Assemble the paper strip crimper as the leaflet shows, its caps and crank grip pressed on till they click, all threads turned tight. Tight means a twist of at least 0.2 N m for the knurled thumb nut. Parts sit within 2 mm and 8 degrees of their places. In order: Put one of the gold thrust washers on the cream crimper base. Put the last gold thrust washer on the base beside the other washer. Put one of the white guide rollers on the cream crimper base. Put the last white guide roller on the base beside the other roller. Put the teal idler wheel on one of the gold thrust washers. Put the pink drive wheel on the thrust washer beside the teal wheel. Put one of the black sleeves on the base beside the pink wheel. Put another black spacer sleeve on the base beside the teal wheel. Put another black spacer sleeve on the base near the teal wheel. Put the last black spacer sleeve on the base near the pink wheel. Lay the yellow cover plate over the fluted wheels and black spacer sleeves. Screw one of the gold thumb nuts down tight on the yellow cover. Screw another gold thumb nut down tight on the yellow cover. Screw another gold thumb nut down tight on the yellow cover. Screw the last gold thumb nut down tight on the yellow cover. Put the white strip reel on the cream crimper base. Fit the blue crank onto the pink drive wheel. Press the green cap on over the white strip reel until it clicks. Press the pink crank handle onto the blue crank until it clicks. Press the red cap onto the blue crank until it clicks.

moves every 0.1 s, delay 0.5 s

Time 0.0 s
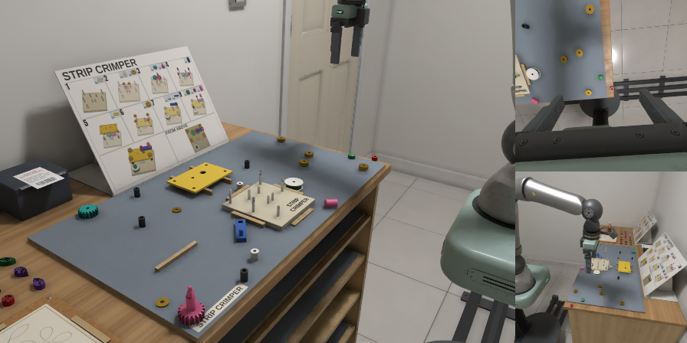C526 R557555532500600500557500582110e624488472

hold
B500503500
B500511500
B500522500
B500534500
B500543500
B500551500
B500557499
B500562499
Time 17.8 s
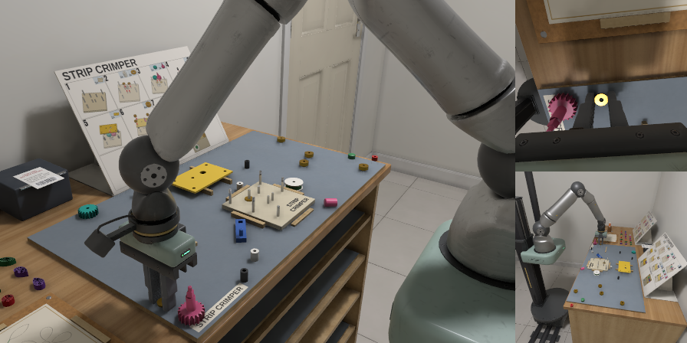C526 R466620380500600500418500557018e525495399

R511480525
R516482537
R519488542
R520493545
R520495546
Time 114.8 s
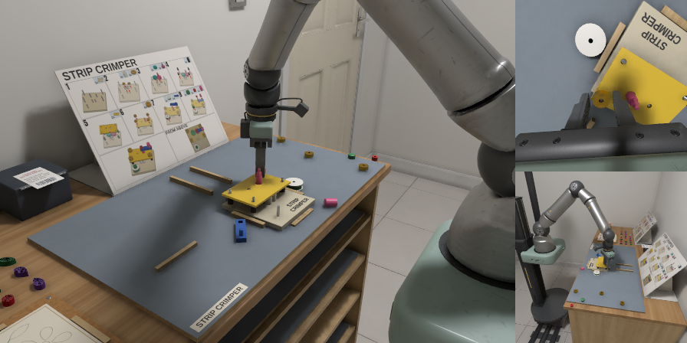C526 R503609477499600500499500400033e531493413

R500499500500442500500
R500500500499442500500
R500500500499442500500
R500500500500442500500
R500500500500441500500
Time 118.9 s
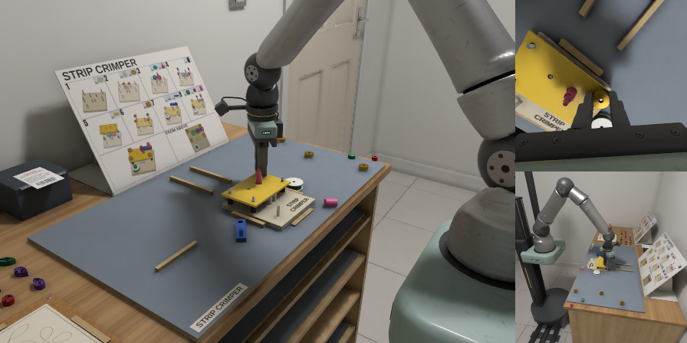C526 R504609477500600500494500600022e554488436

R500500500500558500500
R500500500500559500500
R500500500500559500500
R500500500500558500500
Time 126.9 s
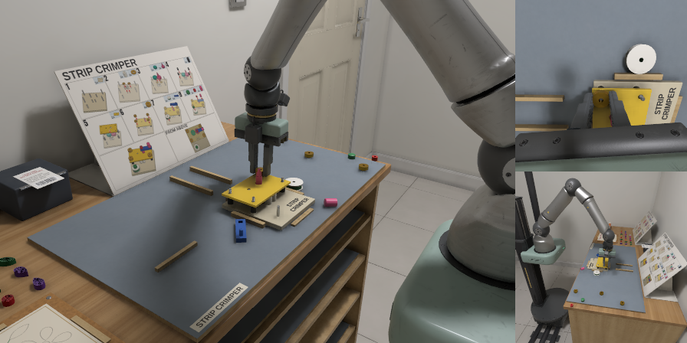C526 R503610477499600499587500451022e539489421

R501487500500499500500
R505484506500491500500
R512486516500481500500
R518492526500474500500
R522498531500470500510
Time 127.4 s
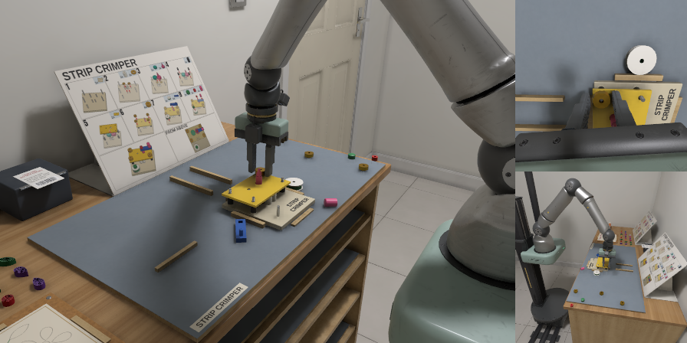C526 R504610477499600499588500452031e539489422

R524502533500468500500
R524502533500467500500
R524502534501467500500
R524503534501468500500
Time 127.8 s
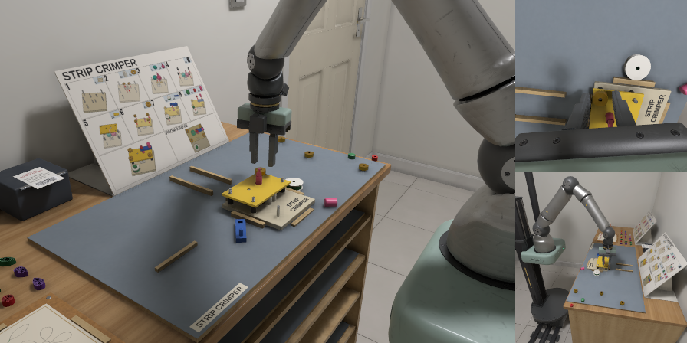C526 R505604479499600500592500461031e543487422

R524503533500468500500
R524503533500467500500
R524505533500467500500
R524508533501468500500
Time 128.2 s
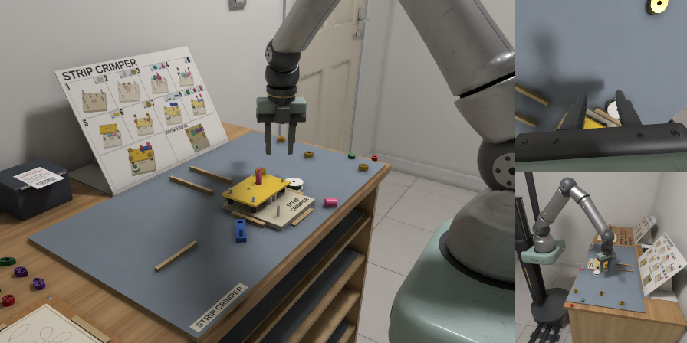C526 R516604495500600499599500513041e550488433

R521512530501469500500
R518516525500471500500
R512517516500478500500
R505512507501487500500
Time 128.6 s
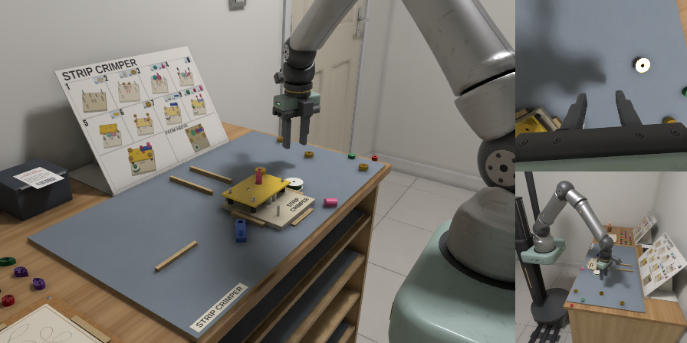C526 R527605510500600500581500559041e558492444

R500506502501494500500
hold
hold
hold
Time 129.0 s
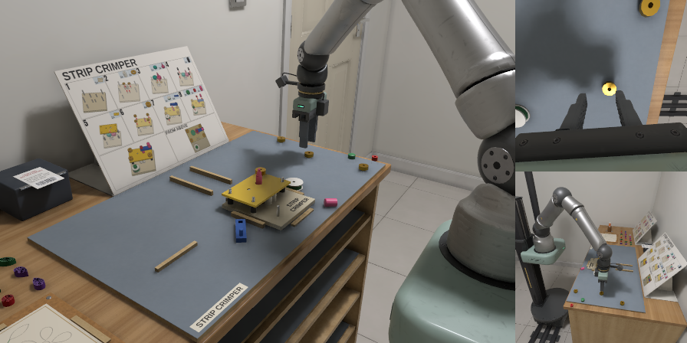C526 R536610523500600500545500589041e565499455

R500506500
R500511500
R500512500
R500509500
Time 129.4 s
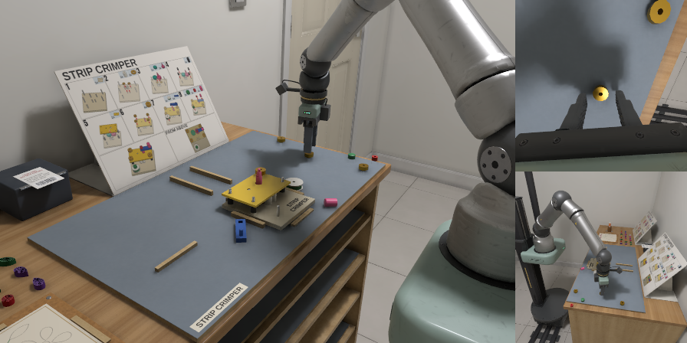C526 R537614525500600500533500594041e566501458

hold
R500501500499500500460
hold
hold
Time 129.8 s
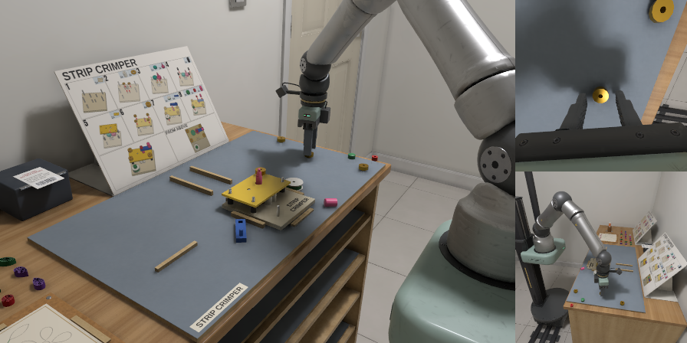C526 R537616525500600500534500594041e565503458

hold
R499499499501499500500
R498493496501493500500
R497486491500485500500
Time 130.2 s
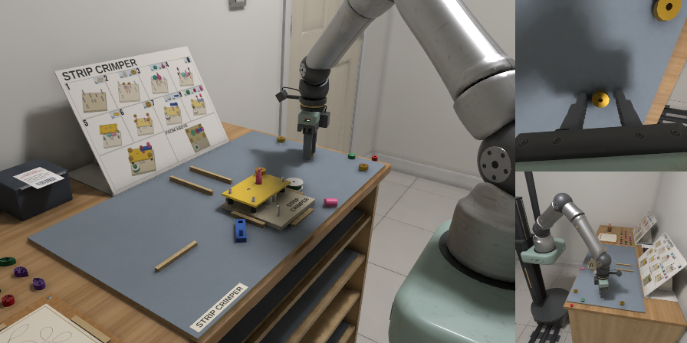C526 R537618525500600500534500594041e565504459

R493484479499473500500
R487485468500462500500
R485488462500457500500
R485490460499456500500
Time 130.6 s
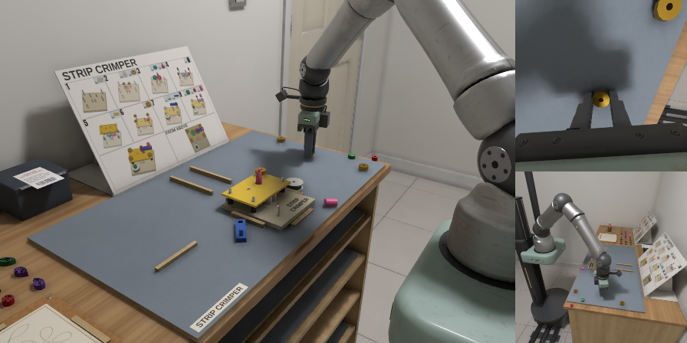C526 R537618525500600500533500594024e565504459

R485491460499456500500
R484491460500456500500
R484491460500456500500
R485491460499456500500
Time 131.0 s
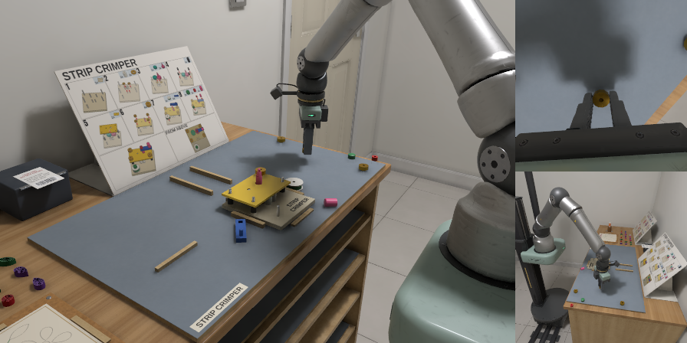C526 R534612516500600500494500600024e568497454

R485491460499456500500
R484492460500456500500
R485493461500458500500
R486495465499461500500
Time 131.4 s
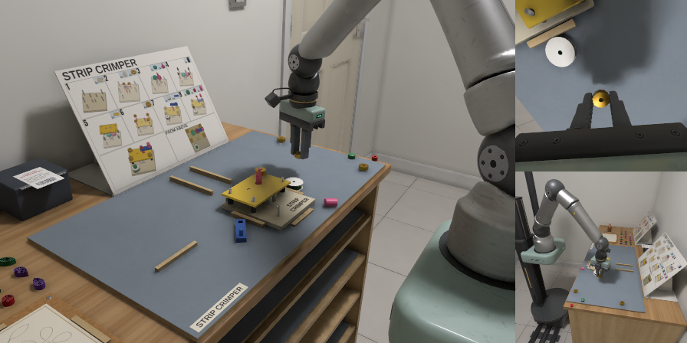C526 R527608498500600500433500574024e571489447

R491501475499471500500
R495505486500482500500
R498504494500492500500
R499501498
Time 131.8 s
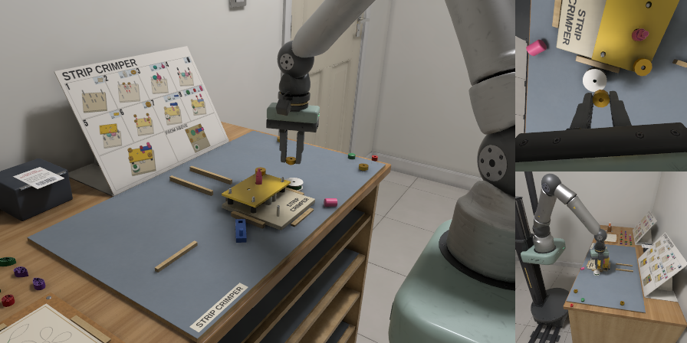C526 R520604480500600500401500515024e574484441

hold
hold
R500501500
R499502500
